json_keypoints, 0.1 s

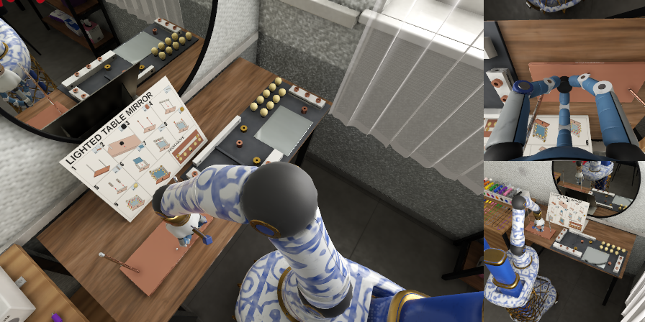R 433 -25 99, 0 -3 -100, 69 72 -2, 18, tips 0 -15 145, 14 8 146, -16 10 146. Base. Camera 198 124 905, 20 -47 -86, -92 -40 0
{"arm": {"points": [432.9, -21.3, 218.5, 419.9, -38.2, 98.9, 445.8, -11.0, 98.2], "thumb": [0.0, -15.5, 145.2], "index": [13.9, 8.2, 145.9], "middle": [-16.0, 9.8, 145.9]}, "base": [0.0, 0.0, 0.000]}

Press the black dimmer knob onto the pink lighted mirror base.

{"arm": {"points": [456.8, 18.6, 206.1, 440.2, 0.4, 86.0, 474.3, 36.8, 86.1], "thumb": [0.0, 14.8, 124.8], "index": [-24.7, -13.2, 109.0], "middle": [22.3, -13.9, 109.0]}}
